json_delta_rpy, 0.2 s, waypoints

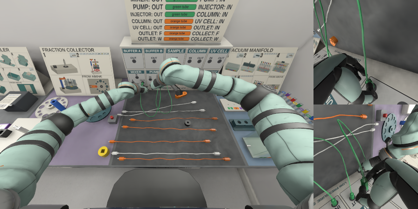R 551 -18 1016, 71 -29 -64, 0 91 -41, 3, tips 14 27 91, 15 49 91, 6 38 52. L 658 97 921, 94 15 -30, 1 89 46, 10, tips 15 -23 90, 15 -55 92, 5 -37 62. Base. Head 0 46. Camera 125 0 1391, 62 0 -78, 0 -100 0

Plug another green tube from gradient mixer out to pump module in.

{"right": {"position": {"x": -0.1, "y": -0.2, "z": 0.1}, "grip": 0.00, "thumb": {"thumb_x": 1.3, "thumb_y": 7.5, "thumb_z": -4.0}, "index": {"index_x": 1.0, "index_y": -6.7, "index_z": -3.0}, "middle": {"middle_x": 0.0, "middle_y": 0.0, "middle_z": -0.1}}, "left": {"position": {"x": 0.2, "y": 1.3, "z": -0.7}, "grip": 0.05, "thumb": {"thumb_x": 0.0, "thumb_y": -5.0, "thumb_z": 0.0}, "index": {"index_x": 0.0, "index_y": 5.0, "index_z": 0.0}, "middle": {"middle_x": 0.5, "middle_y": 0.6, "middle_z": -0.3}}, "base": {"forward": 0.1, "left": 0.0, "turn_left": 0.0}}
